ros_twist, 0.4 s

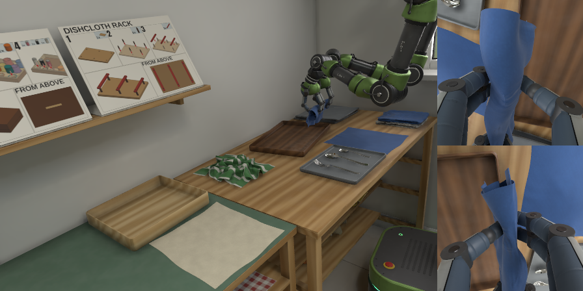R 525 -69 159, -14 -1 -99, -99 -6 14, 5, tips 0 -13 145, 12 9 146, -12 10 147. L 529 55 158, -15 -1 -99, 99 6 -15, 15, tips 0 16 145, 12 -15 147, -12 -18 147. Base. Camera -90 1574 635, 59 -73 -35, -80 -59 -12

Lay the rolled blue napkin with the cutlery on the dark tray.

right_twist: {linear: {x: 0.054, y: 0.019, z: 0.001}, angular: {x: 0.00, y: 0.00, z: 0.02}}
right_gripper: {position: 0.000}
right_thumb: {thumb_x: 0.000, thumb_y: 0.000, thumb_z: 0.000}
right_index: {index_x: 0.000, index_y: 0.000, index_z: 0.000}
right_middle: {middle_x: 0.000, middle_y: 0.000, middle_z: 0.000}
left_twist: {linear: {x: 0.052, y: 0.018, z: 0.003}, angular: {x: 0.00, y: 0.00, z: 0.02}}
left_gripper: {position: 0.001}
left_thumb: {thumb_x: 0.000, thumb_y: 0.000, thumb_z: 0.000}
left_index: {index_x: 0.000, index_y: 0.000, index_z: 0.000}
left_middle: {middle_x: 0.000, middle_y: 0.000, middle_z: 0.000}
cmd_vel: {linear: {x: 0.000, y: 0.000}, angular: {z: 0.000}}
